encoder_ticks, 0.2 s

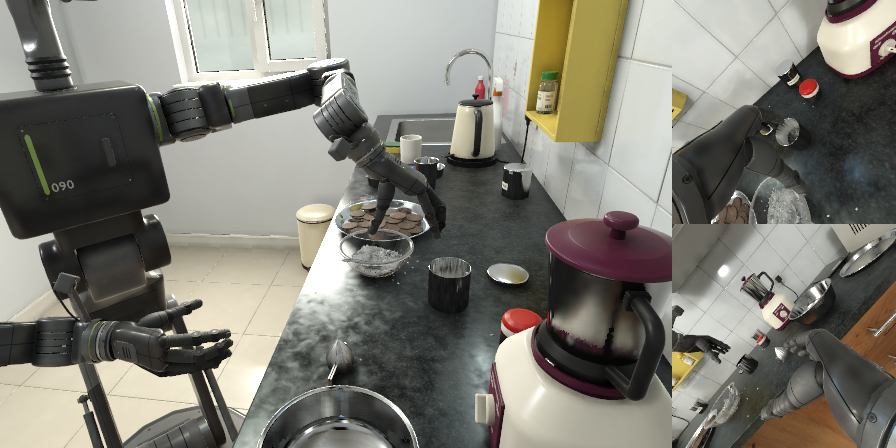R joints 66 33 -112 109 -60 -37 -148, 395 88 996, -3 100 -9, 100 4 1, 96, tips 15 -11 123, 21 104 125, 4 104 125, -12 105 122, -28 100 105. L joints 112 71 -113 108 -122 79 -98, 477 431 1074, 1 1 -100, -74 -67 -1, 96, tips 15 9 123, 21 -104 125, 4 -104 125, -12 -104 122, -27 -99 105. Torso joints 370. Camera 980 -40 1410, -76 50 -42, 57 82 -6
2803,2420,776,3292,1365,1623,360,96,15,-11,123,21,104,125,4,104,125,-12,105,122,-28,100,105,3324,2857,760,3277,666,2944,937,96,15,9,123,21,-104,125,4,-104,125,-12,-104,122,-27,-99,105,370

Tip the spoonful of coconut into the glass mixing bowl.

2805,2419,776,3293,1368,1622,358,96,15,-11,123,21,104,124,4,104,125,-12,105,122,-28,102,104,3367,2852,746,3316,689,2982,959,96,15,9,124,21,-104,125,4,-104,125,-12,-104,122,-28,-102,103,369
